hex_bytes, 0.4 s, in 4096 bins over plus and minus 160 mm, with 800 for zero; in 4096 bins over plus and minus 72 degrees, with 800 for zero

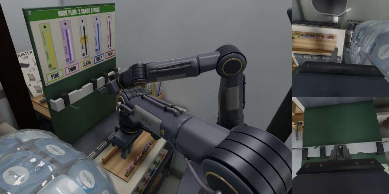R -157 424 709, -71 58 41, -50 0 -87, 17. L -29 499 419, -8 100 4, -50 0 -87, 17. Base. Camera 721, 4 54 84, 100 -8 0

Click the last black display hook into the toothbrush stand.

9F76AE5827F595B82AB358058017FD800800800D8B800800800
